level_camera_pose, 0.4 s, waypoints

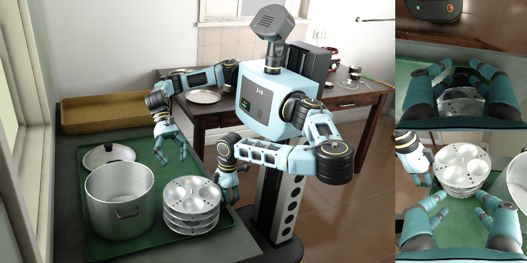R -55 612 903, 33 68 -65, -89 0 -46, 50, tips 19 -33 131, 19 33 131, -19 33 131, -19 -33 131. L 119 731 838, 0 100 0, 46 0 -89, 30, tips 19 22 132, 19 -24 132, -19 -23 131, -19 23 132. Base. Camera 767, 2 49 87, 100 -4 0
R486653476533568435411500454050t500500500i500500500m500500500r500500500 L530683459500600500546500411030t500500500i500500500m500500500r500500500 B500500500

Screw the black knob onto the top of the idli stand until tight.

L530686459500600500545500411012t500491497i500512496m500513496r500488496
